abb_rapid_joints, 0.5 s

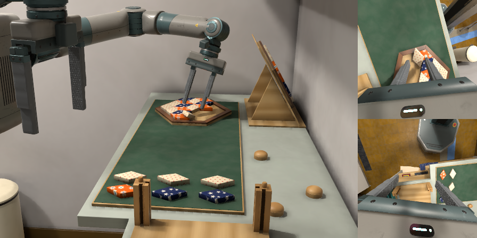R joints 120 46 -92 118 -62 98 -107, 475 -216 263, 0 0 -100, 0 100 0, 128. L joints 109 79 -110 93 -67 95 -68, 467 533 74, -20 -30 -93, -97 -10 24, 52. Torso joints 586. Base. Camera 940 -812 500, -35 88 -32, 93 37 0
T_ROB_R: MoveAbsJ [120.4,46.2,-91.9,117.6,-61.9,97.8,-107.1], vmax, fine, tool0;
T_ROB_R: g_MoveTo 128.0;
T_ROB_L: MoveAbsJ [108.8,78.9,-110.1,93.0,-67.0,95.4,-68.4], vmax, fine, tool0;
T_ROB_L: g_MoveTo 52.4;
Set_torso [586.1];
Set_base [0.0,0.0,0.0];

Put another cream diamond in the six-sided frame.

T_ROB_L: MoveAbsJ [104.7,72.9,-111.8,82.1,-59.7,101.3,-93.8], vmax, fine, tool0;
